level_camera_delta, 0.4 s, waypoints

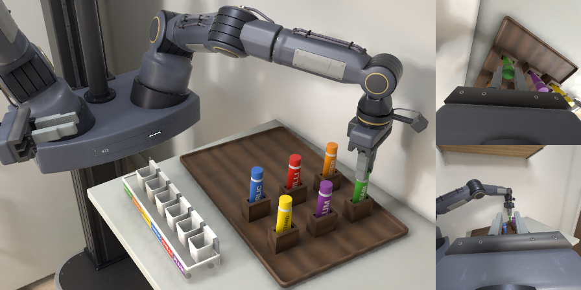R -270 465 778, 98 -15 15, 15 0 -99, 26. L 302 648 875, 0 100 0, -61 0 -80, 24. Base. Camera 782, -1 55 83, 100 2 0

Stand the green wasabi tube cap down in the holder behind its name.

R500500500 L500500501500588500497 B500500500
